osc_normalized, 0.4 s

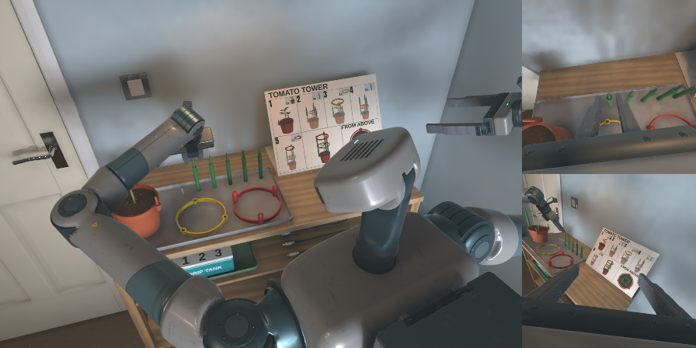R 355 -480 343, 86 34 -37, 39 -92 8, 128. L 758 108 159, 54 -10 -83, -18 -98 0, 31. Base. Camera -229 316 881, 71 -32 -63, -44 -89 -5

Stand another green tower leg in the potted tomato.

[0.000, 0.000, 0.000, 0.000, 0.000, 0.000, -1.00, 0.080, -0.021, -0.127, 0.000, 0.000, 0.000, 0.52, 0.000, 0.000, 0.000]
